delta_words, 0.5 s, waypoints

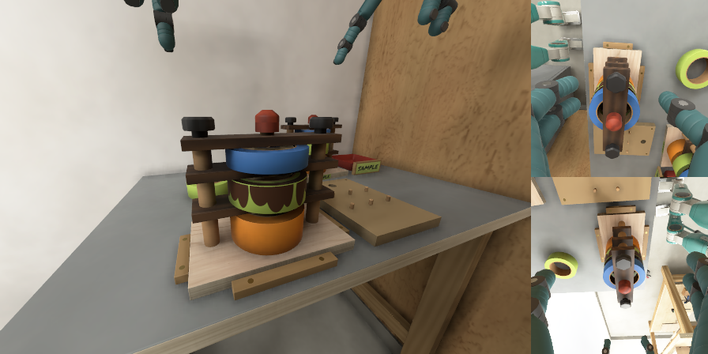R 162 -108 308, -31 95 -11, 34 0 -94, 126, tips 0 -73 146, 12 72 147, -12 72 147. L -102 -93 210, 0 100 1, -35 -1 94, 78, tips 0 48 145, 12 -47 147, -12 -47 147. Base. Head -25 18. Camera 1010, 0 32 95, 100 0 0

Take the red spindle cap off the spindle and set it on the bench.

R left 14 down 14 near 6 close 37t500517500i500477500m500477500 L right 90 down 40 away 30 tipaway 0 close 30t500487500i500513500m500513500
